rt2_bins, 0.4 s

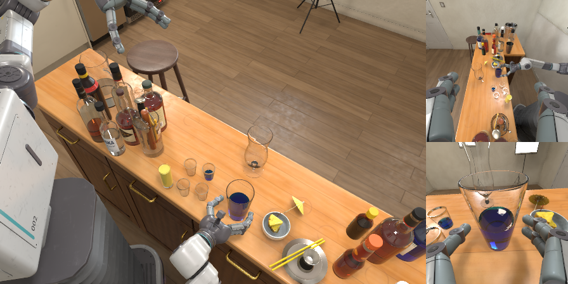R 573 -7 75, 65 66 -37, 71 -71 0, 89, tips 0 -55 145, 12 51 146, -12 51 146. L 372 300 508, 54 -63 -57, -76 -65 0, 126, tips 0 75 145, 12 -74 147, -12 -74 147. Camera 447 -412 970, 9 60 -80, 99 -15 0

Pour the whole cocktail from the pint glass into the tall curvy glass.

0 138 138 123 128 128 128 91 128 132 128 128 125 128 128 125 128 128 128 128 128 128 128 0 128 128 128 128 128 128 128 128 128
